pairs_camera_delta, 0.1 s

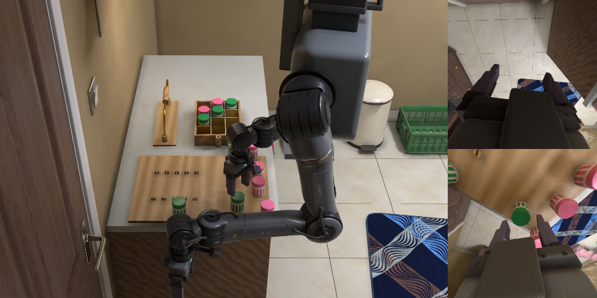R 48 125 1931, 0 78 62, 69 -45 57, 59. L -111 371 1600, -1 79 62, 21 -60 77, 94. Base. Camera 2253, 1 -79 -62

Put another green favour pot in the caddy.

R: position x=+0 y=+6 z=+1 rotation rx=-0.3 ry=-0.1 rz=+0.0 | L: position x=+0 y=+0 z=+0 | base forward=+0 left=+0 turn_left=+0.0
